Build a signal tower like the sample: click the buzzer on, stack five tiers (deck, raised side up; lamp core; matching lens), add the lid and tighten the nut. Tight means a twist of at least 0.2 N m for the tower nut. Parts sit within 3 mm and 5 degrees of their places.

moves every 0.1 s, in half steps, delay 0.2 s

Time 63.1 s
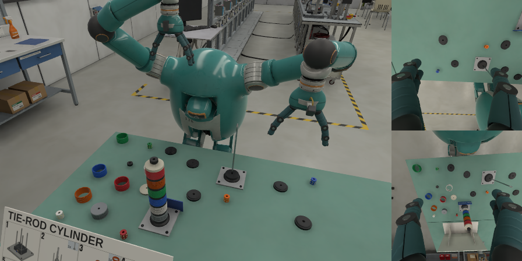C532 R479567479500600500596500472126t500425646i512574647m488574647e415545493 L574599405500600500404500529126t500575645i512426647m488426647e619560463

hold
B496499505
B485496519
B472492537
B461488552
B454485561
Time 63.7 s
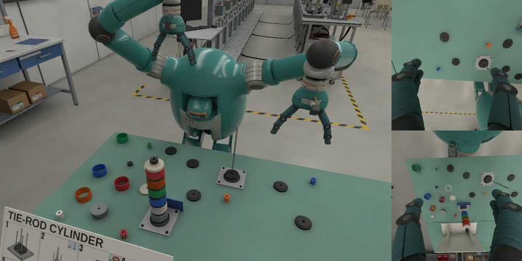C532 R481568480500600501597500475126t500425646i512574647m488574647e416545494 L579600410500600500403500525126t500575645i512426647m488426647e621560467

B453484562
B457486557
B466490546
B478494530
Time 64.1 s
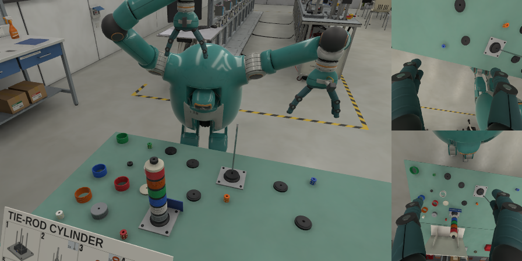C532 R493567500500600500600500495126t500425646i512574647m488574647e428545498 L603599450500600499400500506126t500575645i512426647m488426647e633560516

B492497512
hold
hold
hold
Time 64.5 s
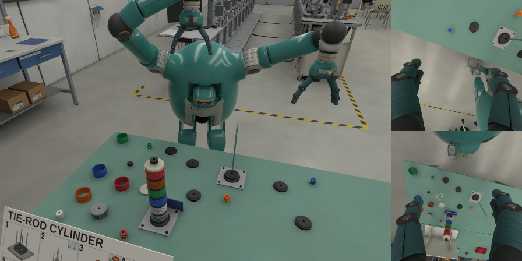C532 R496567504500600500600500500126t500425646i512574647m488574647e430545500 L608599461500600499400500500126t500575645i512426647m488426647e635560529

hold
hold
hold
hold
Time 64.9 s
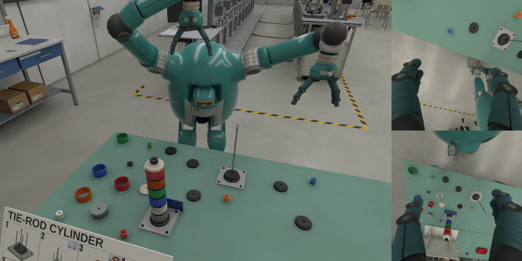C532 R496567504500600500600500500126t500425646i512574647m488574647e430545499 L608599460500600499400500500126t500575645i512426647m488426647e635560528

hold
hold
hold
hold
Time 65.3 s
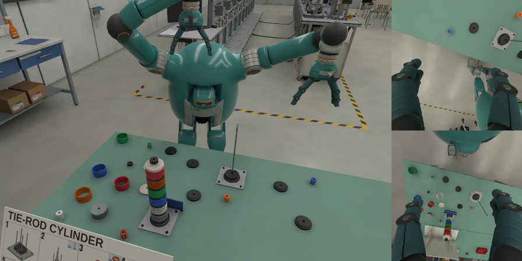C532 R496567504500600500600500500126t500425646i512574647m488574647e430545499 L608599460500600499400500500126t500575645i512426647m488426647e635560528

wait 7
L494522492502482502500t500495500i500505500m500505500
L486546484504464506500t500488500i500512500m500512500
L479566474504448508500t500488500i500512500m500512500
L475576471504438508500t500490500i500511500m500511500
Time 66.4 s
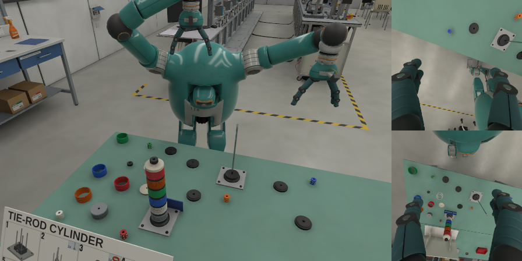C532 R496567504500600500600500500126t500425646i512574647m488574647e430545499 L608601460499600500400499495126t500574646i512427647m488427647e635561528

L473582471504432508500t500493500i500511500m500511500
L473582471504432510500t500495500i500511500m500511500e491508476
L473582471504432510500t500495500i500511500m500511500
L473582471504432510500t500494500i500511498m500511498
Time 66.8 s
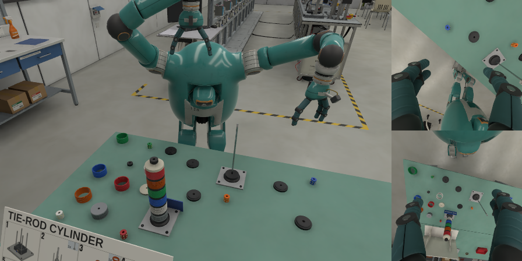C532 R496567504500600500600500500126t500425646i512574647m488574647e430545499 L602619453492600502415494447097t500559646i512445647m488445647e633563521

L473584471506432510500t500492499i500510495m500510495
L475582471506432510500t500491499i500505497m500505497
L475582471504430510500t500491498i500502497m500502497e485514468
L473582471504430510500t500495498i500501500m500501500
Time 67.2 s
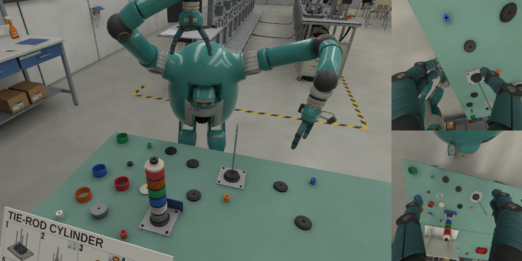C532 R496567504500600500600500500126t500425646i512574647m488574647e430545499 L595637446484599501453493412075t500551646i512458644m488458644e630567515

L475580473504432510500t500494501i500508498m500508498
L479582476504432508500t500498497i500500499m500500499
L482582480504432508500t500491499i500505499m500505499e495534476
L486584486504434510500t500482496i500510498m500510498e496534478
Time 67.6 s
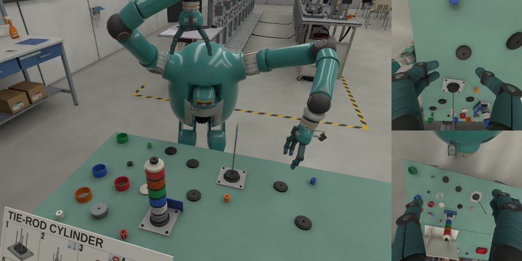C532 R496567504500600500600500500126t500425646i512574647m488574647e430545499 L590655440478597495503495400063t500543645i512463642m488463642e627571508

L494570492504446508500t500501498i500497500m500497500e494524482
L498550496502462506500e498518490
L498524500500480502500e504514498
L500508502e502508498
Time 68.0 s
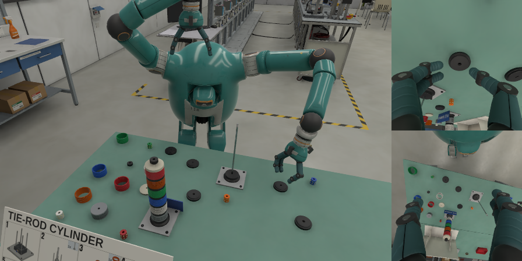C532 R496567504500600500600500500126t500425646i512574647m488574647e430546499 L587671438476596489542500409047t500532641i512468641m488468641e626576504

hold
hold
hold
hold
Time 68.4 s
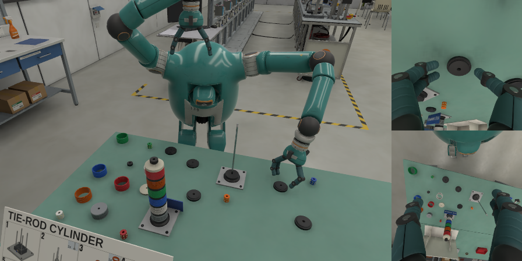C532 R496567504500600500600500500126t500425646i512574647m488574647e430545499 L587674437476596487550501414065t500541641i512460642m488460642e626578504

L500500500
R500502498500502500500
R498504496500508498500
R498506492502514496500
R498508490504518496500
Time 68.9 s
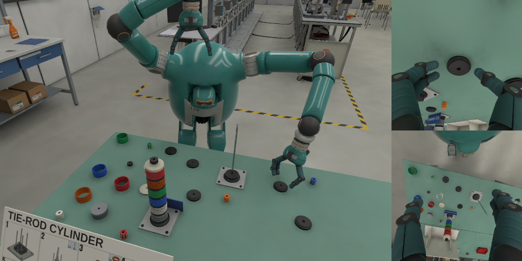C532 R496568504501600500600499498126t500425646i512574647m488574647e430546499 L587674437476596487550500413065t500542641i512460642m488460642e626578504

R498510486504522494500e488514494
R496512484504528494500e484518492
R494514480506534494500e480520492
R492516478506538492500e476520495
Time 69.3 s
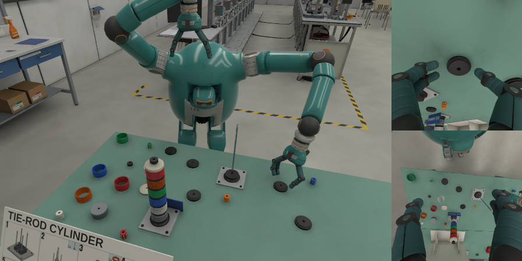C532 R495569501504600502599496484126t500425646i512574647m488574647e428547499 L587674437476596487550500413065t500542641i512460642m488460642e626578504

R491522474508542490500e470524497
R489522472508548490500e470526497
R489524470510552492500e470528497
R487526470512556492500e466528499
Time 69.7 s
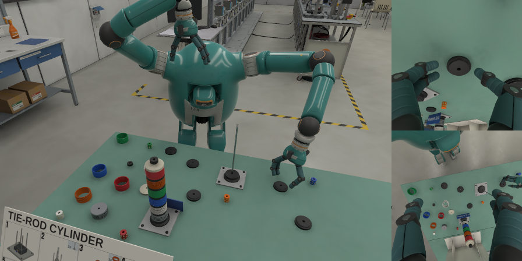C532 R493574495513599505586492450126t500425646i512574647m488574647e421553497 L587674437476596487550500413065t500542641i512460642m488460642e626578504

R485530468514562490500e462532501
R483532466516564490500e460532505
R481536464518568492500e460536505
R479536462520572492500e458534509
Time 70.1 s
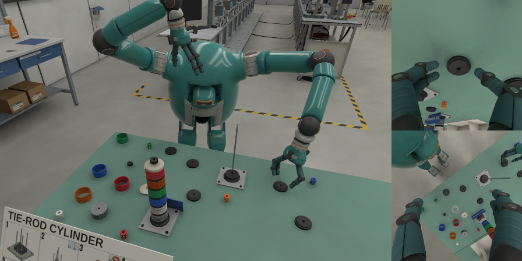C532 R491580489523597508555494417126t500425646i512574647m488574647e413560498 L587674437476596487550500413065t500542641i512460642m488460642e626578504

R477540462522574492500e454536513
R473542465522576492500e456536515
R471544465524580491500e456534519
R467546465526582491500e456534523
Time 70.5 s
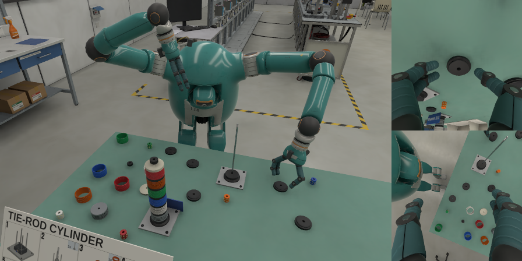C532 R486589481533594508502507400126t500425646i512574647m488574647e404568500 L587674437476596487550500413065t500542641i512460642m488460642e626578504

R465550465528582493500e459532525
R463552467530584493500e459534527
R461548469530584493500e459528533
R459552471532584493500e461528535
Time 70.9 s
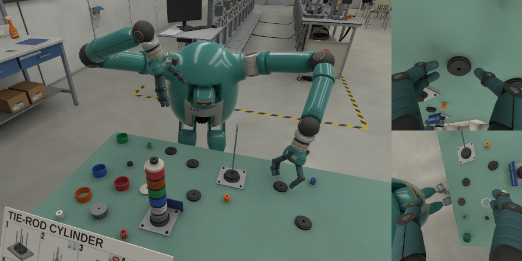C532 R479599473542591504445528421126t500425646i512574647m488574647e395575505 L587674437476596486550500413065t500542641i512460642m488460642e626578504

R457552475532584493500e461526539
R453554477532584493500e463520543
R452552481532584493500e465516545
R450554485534584493500e471512543
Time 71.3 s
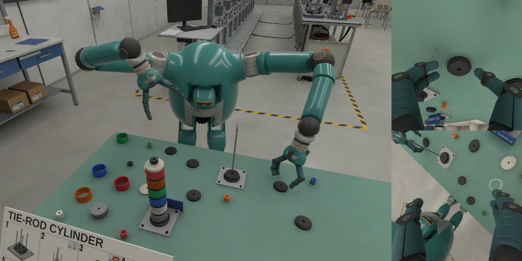C532 R471609467547589498416544469126t500425646i512574647m488574647e389579511 L587674437476596487550500413065t500542641i512460642m488460642e626578504

R450550485532582493500e471512545
R450552489530580493500
R450548493530578493500
R450546497530576493500
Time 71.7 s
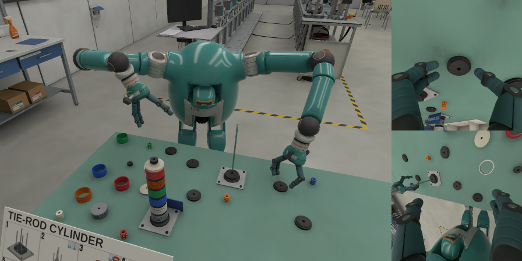C532 R461620464548587491419548535126t500425646i512574647m488574647e382582521 L587674437476596487550500413065t500542641i512460642m488460642e626578504

R450544499528574493500
R450542503526572493500
R452540505524568493500
R452538507522566494500
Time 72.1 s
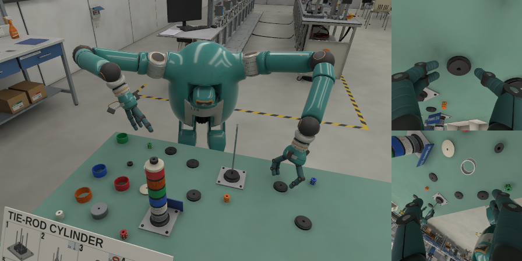C532 R448632463544588483461536585126t500425646i512574647m488574647e377582533 L587674437476596487550500413065t500542641i512460642m488460642e626578504

R454536509520562494500
R456532511518558494500
R460528511518556494500
R464524511516552494500
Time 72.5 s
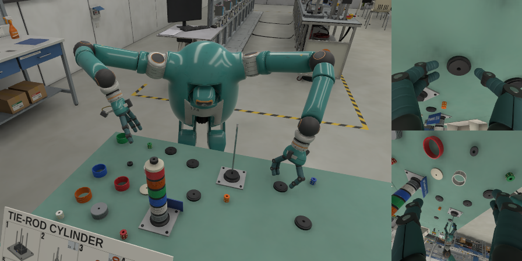C532 R438639464539589477507522597126t500425646i512574647m488574647e375579541 L587674437476596487550500413065t500542641i512460642m488460642e626578504

R466522511514548494500
R468522513514544494500
R470518513512538496500
R474516511510534496500
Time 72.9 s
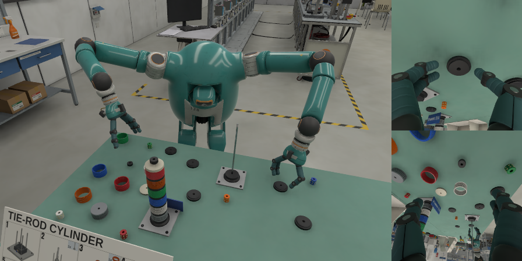C532 R431645467535590474543510590126t500425646i512574647m488574647e375577546 L587674437476596487550500413065t500542641i512460642m488460642e626578504

R478514510508530496500
R482512508506526498500
R484508508506522498500e504486510
R486506506504518498500
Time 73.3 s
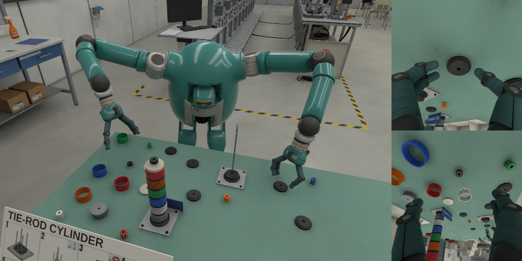C532 R426648469531591472561503579126t500425646i512574647m488574647e375576549 L587674437476596487550500413065t500542641i512460642m488460642e626578504

R490506504504512498500
R496502502502508500500
R498502502
hold
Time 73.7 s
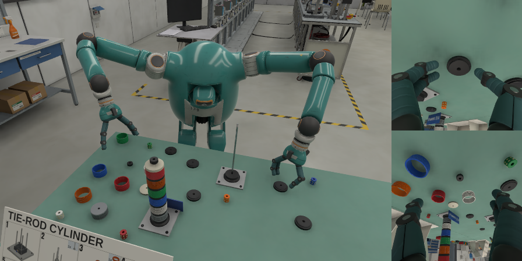C532 R424649470529591471570500572126t500425646i512574647m488574647e376573551 L587674437476596487550500413065t500542641i512460642m488460642e626578504

hold
R497504476t500507500i500493500m500493500
R495508450t500512500i500488500m500488500
R492514420t500511500i500489500m500489500
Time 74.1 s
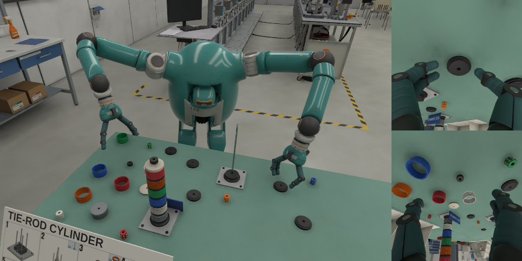C532 R423649468528591471571500571126t500427646i512572647m488572647e375574550 L587674437476596487550500413065t500542641i512460642m488460642e626578504

R490516400t500509499i500490499m500490499
R490518388t500507500i500489500m500489500
R489520382t500506500i500489500m500489500
R489520382t500506500i500488500m500488500
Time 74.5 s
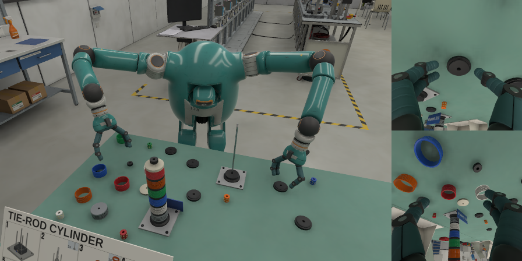C532 R421652448529591472570500571099t500440646i512557647m488557647e375589533 L587674437476596487550500413065t500542641i512460642m488460642e626578504

R489518380t500507500i500489500m500489500
R489518380t500507500i500490500m500490500
R490520384t500508500i500495500m500495500
R490524396t500509500i500496500m500496500
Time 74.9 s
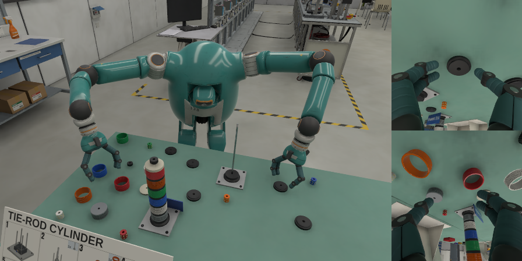C532 R419656425530591472570499571081t500447646i512545647m488545647e382600517 L587674437476596487550500413065t500542641i512460642m488460642e626578504

R490528410t500509500
R493532438t500503500i500494500m500494500
R497536466i500499500m500499500
R496526484t500502500
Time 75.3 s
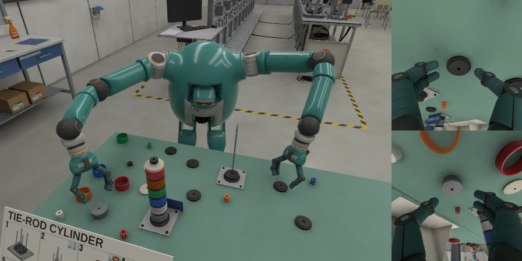C532 R418662404530591472570499571066t500457646i512540647m488540647e398607497 L587674437476596487550500413065t500542641i512460642m488460642e626578504

R496510494500500502500
hold
R500500500
hold
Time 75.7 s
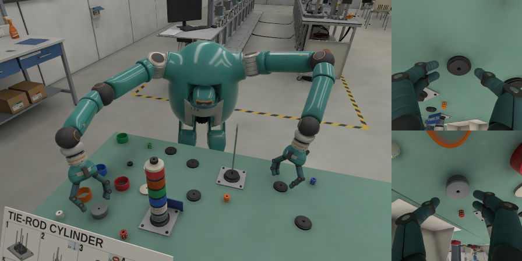C532 R417666401529591472570499571063t500459646i512539647m488539647e404610493 L587674437476596487550500413065t500542641i512460642m488460642e626578504

R502508500
R506518498
R506532498
R504540498
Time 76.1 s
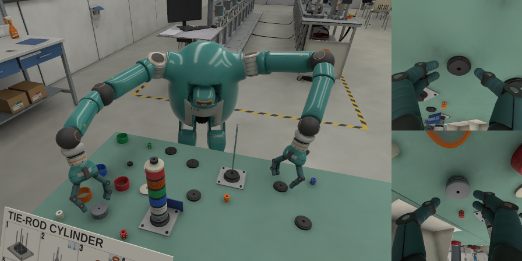C532 R418667401529591472570500571063t500459646i512539647m488539647e404610493 L587674437476596487550500413065t500542641i512460642m488460642e626578504

R500536500
R500524500
R500514500
hold
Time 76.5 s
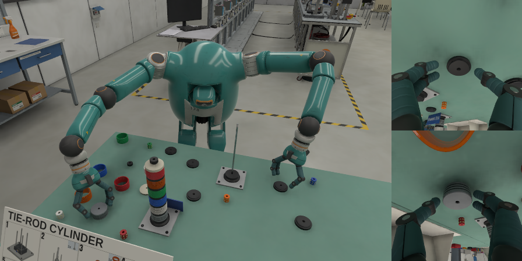C532 R418675401529591472570500571063t500459646i512539647m488539647e406614492 L587674437476596487550500413065t500542641i512460642m488460642e626578504

hold
R500502500t500502500i500498500m500498500
Rt500505500i500495500m500495500
hold
Rt500505500i500495500m500495500
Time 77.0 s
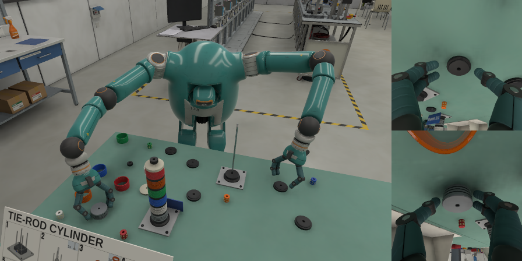C532 R418676401529591472570500571062t500460646i512539647m488539647e407615492 L587674437476596487550500413065t500542641i512460642m488460642e626578504

Rt500505500i500495500m500495500
Rt500505500i500495500m500495500
Rt500501500i500499500m500499500
Rt500515496i500490498m500490498
Rt500528490i500479494m500479494
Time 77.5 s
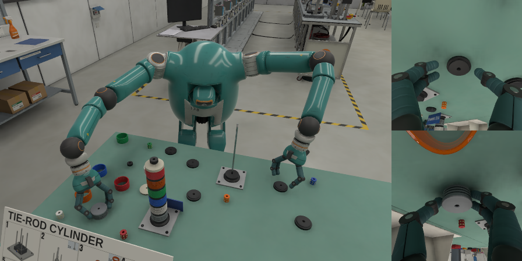C532 R418676401529591472570500571051t500465646i512533647m488533647e407615492 L587674437476596487550500413065t500542641i512460642m488460642e626578504

R500494500t500537484i500471490m500471490
R500476500i500471491
R504452502t500535485i500470490m500470490
R530430509500496500500i500470491
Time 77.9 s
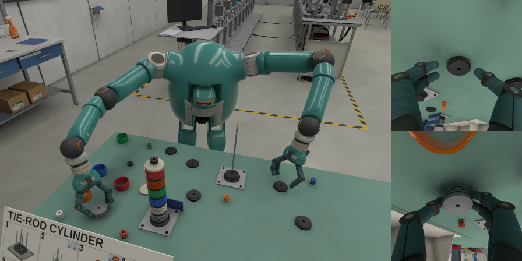C532 R418675401529591472570500571047t500469645i512532646m488532646e407615492 L587674437476596487550500413065t500542641i512460642m488460642e626578504

R558418521500494500500
R587420532500494500500
R603430540500494500500
R611434542500492498500
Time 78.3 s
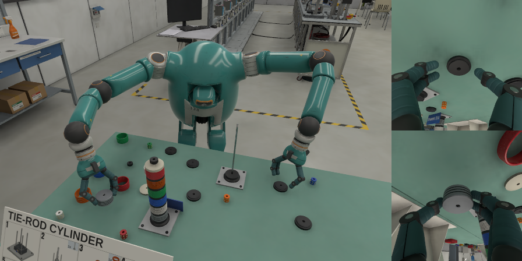C532 R427660404529591472568500573046t500469645i512532646m488532646e402608494 L587674437476596487550500413065t500542641i512460642m488460642e626578504

R613434544500492498500e500466498
R611434542502494498500
R611434542502494500500
R613434542500492500500
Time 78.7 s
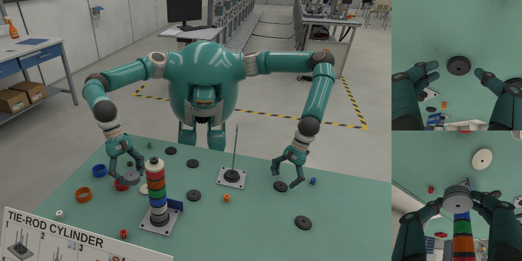C532 R454644415531591474564500576046t500469645i512532646m488532646e400599495 L587674437476596487550500413065t500542641i512460642m488460642e626578504

R613434544500492498500
R611434544502494498500
R611434542502494500500
R611434542500492500500
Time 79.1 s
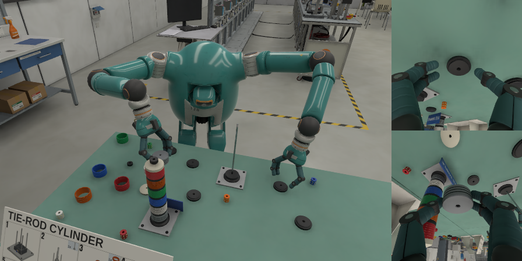C532 R475631423532591475561500579046t500469645i512532646m488532646e405595492 L587674437476596487550500413065t500542641i512460642m488460642e626578504

R611434542500492498500
R611434544500494498500
R611434544500494500500e580452476
R611432544500492500500
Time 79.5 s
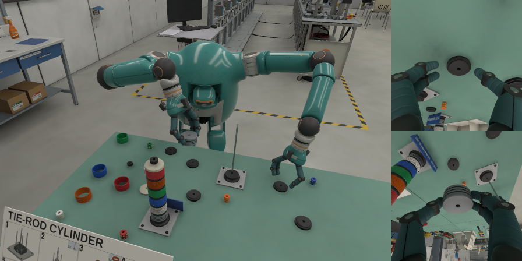C532 R502615434533591477556500583046t500469645i512532646m488532646e421586484 L587674437476596487550500413065t500542641i512460642m488460642e626578504

R609434542500494500500
R609440542500494498500
R603450540500494498500
R581470532500496500500
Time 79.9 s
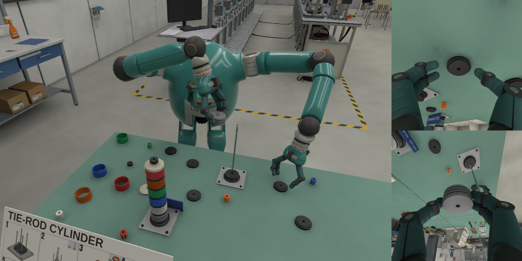C532 R526601444534592479552500585046t500469645i512532646m488532646e441576480 L587674437476596487550500413065t500542641i512460642m488460642e626578504

R559486523500496500500
R528496509
R508498502
hold
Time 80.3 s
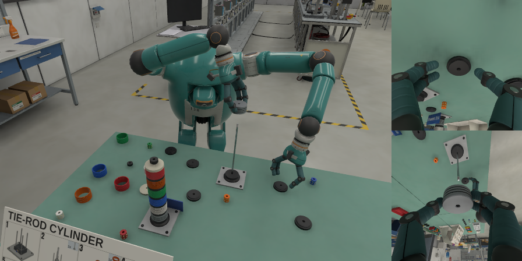C532 R539597449534592481550500587046t500469645i512532646m488532646e451572481 L587674437476596487550500413065t500542641i512460642m488460642e626578504

hold
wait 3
R500516500
R500534502502500502500
R498546502
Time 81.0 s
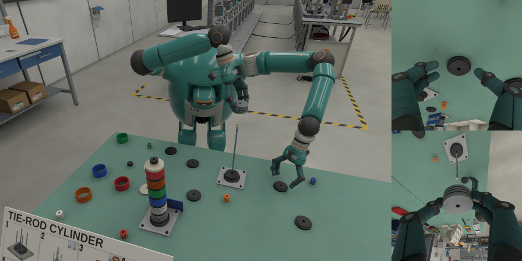C532 R539597449535592480550500587046t500469645i512532646m488532646e452572481 L587674437476596487550500413065t500542641i512460642m488460642e626578504

R500550502502500504500
R500544502
R502530502
R498516500
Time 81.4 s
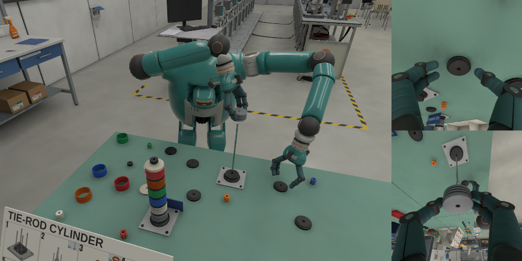C532 R539607449533593482550499587046t500469645i512532646m488532646e451578479 L587674437476596487550500413065t500542641i512460642m488460642e626578504

hold
hold
hold
R502502500
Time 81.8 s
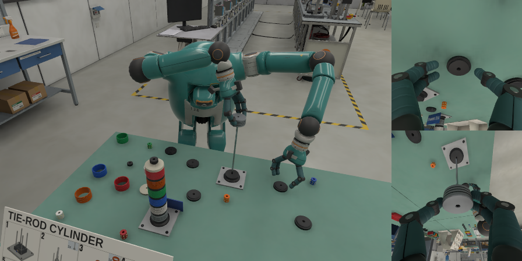C532 R539610449533593482550500587046t500469645i512532646m488532646e450579479 L587674437476596487550500413065t500542641i512460642m488460642e626578504

R502506500
R500510500
R500508502
R500504500
hold
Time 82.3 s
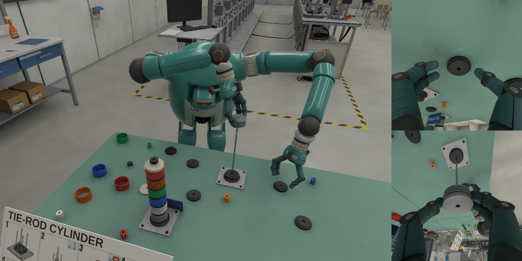C532 R539612450533593482550500587046t500469645i512532646m488532646e450580479 L587674437476596487550500413065t500542641i512460642m488460642e626578504

hold
R500524500
R500550500
R500576500
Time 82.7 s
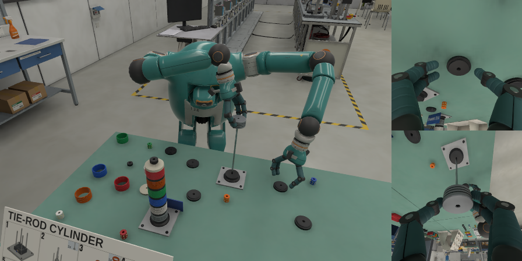C532 R539614449533593482550500587046t500469645i512532646m488532646e450581478 L587674437476596487550500413065t500542641i512460642m488460642e626578504

R500590500t500534487i500470490
R500598502
R500598502
R500596502
